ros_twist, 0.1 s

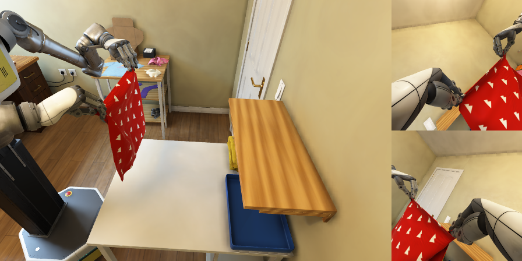R 588 -174 1339, 46 52 -72, 61 40 68, 0, tips 18 47 133, 26 54 136, 6 52 136, -11 47 129. L 591 134 1329, 55 -39 -74, -60 43 -67, 0, tips 19 -54 133, 28 -63 138, 7 -52 136, -11 -52 131. Base. Camera 870 -653 1697, 0 76 -65, 100 4 4

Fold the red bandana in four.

right_twist: {linear: {x: -0.060, y: 0.003, z: -0.001}, angular: {x: 0.01, y: 0.09, z: 0.05}}
right_gripper: {position: 0.000}
right_thumb: {thumb_x: 0.000, thumb_y: 0.000, thumb_z: 0.000}
right_index: {index_x: 0.000, index_y: 0.000, index_z: 0.000}
right_middle: {middle_x: 0.000, middle_y: 0.000, middle_z: 0.000}
right_ring: {ring_x: 0.000, ring_y: 0.000, ring_z: 0.000}
left_twist: {linear: {x: -0.055, y: 0.006, z: 0.020}, angular: {x: 0.00, y: 0.00, z: 0.00}}
left_gripper: {position: 0.000}
left_thumb: {thumb_x: 0.000, thumb_y: 0.000, thumb_z: 0.000}
left_index: {index_x: 0.000, index_y: 0.000, index_z: 0.000}
left_middle: {middle_x: 0.000, middle_y: 0.000, middle_z: 0.000}
left_ring: {ring_x: 0.000, ring_y: 0.000, ring_z: 0.000}
cmd_vel: {linear: {x: 0.000, y: 0.000}, angular: {z: 0.00}}
